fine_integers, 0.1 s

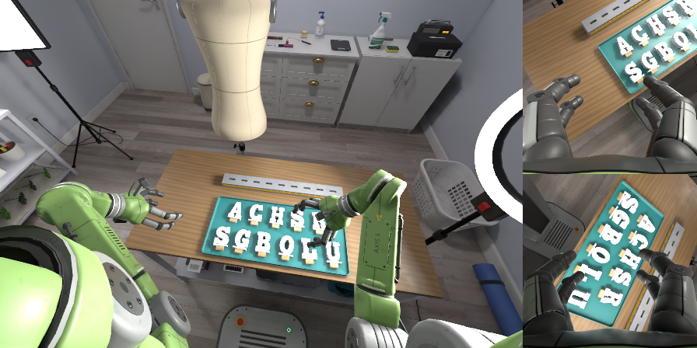R 391 -91 226, -2 53 -85, 83 47 28, 90, tips 18 -56 147, 18 50 147, -18 50 147, -18 -50 147. L 374 352 248, 44 -33 -83, -59 -81 0, 90, tips 18 56 147, 18 -50 147, -18 -51 147, -18 51 147. Base. Camera 105 11 834, 61 8 -79, 14 -99 0
39138,-9125,22599,-13105,-24489,-6901,8962,1842,-5551,14678,1842,5010,14685,-1842,5010,14685,-1842,-5011,14685,37431,35188,24831,27090,-8753,8112,8985,1842,5564,14695,1842,-5020,14685,-1842,-5057,14686,-1842,5057,14686,0,0,0

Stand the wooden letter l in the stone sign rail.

39199,-9116,22583,-13105,-24483,-6888,7327,1842,-4752,14678,1842,3910,14685,-1842,3910,14685,-1842,-3911,14685,37483,35198,24810,27088,-8751,8097,7392,1842,4764,14695,1842,-4020,14685,-1842,-3957,14686,-1842,3957,14686,-12,-18,-1
